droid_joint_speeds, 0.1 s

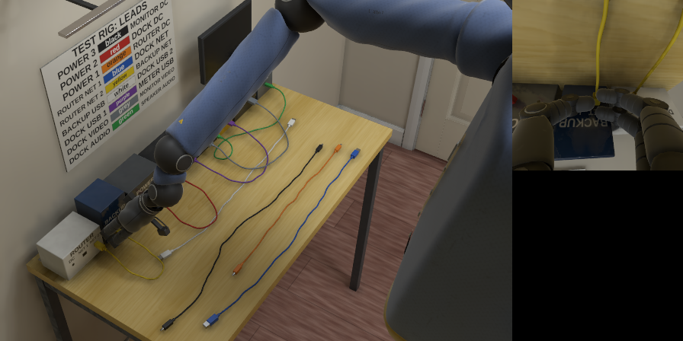R joints 80 14 -125 82 -30 -37 59, 910 27 46, 60 10 -79, -6 100 7, 1, tips 0 -16 159, 15 7 158, -15 7 159. Torso joints 921. Base. Camera -12 810 1370, 39 -61 -69, -84 -55 0

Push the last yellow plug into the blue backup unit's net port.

[0.00, 0.00, -0.01, 0.01, 0.00, -0.01, -0.01, 1.00, 0.000, 0.000, 0.000, 0.000, 0.000, 0.000, 0.000, 0.000, 0.000, 0.000, 0.000, 0.000, 0.00]
